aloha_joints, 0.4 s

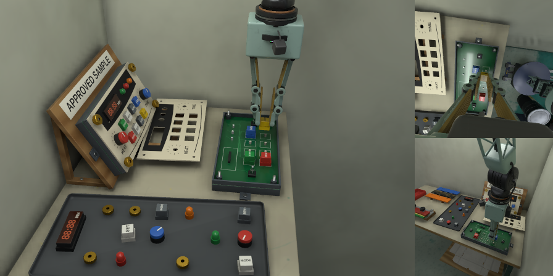R joints 19 35 117 2 28 70, 665 -211 92, 1 2 -100, -100 1 -1, 20. Torso joints 145. Base. Camera 706 673 604, 10 -83 -56, -99 -12 0
[0.329, 0.603, 2.045, 0.038, 0.491, 1.213, 0.12, 0.145, 0.000, 0.000, 0.000]

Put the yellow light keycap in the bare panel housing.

[0.338, 0.625, 2.054, -0.001, 0.458, 1.238, 0.06, 0.145, 0.000, 0.000, 0.000]
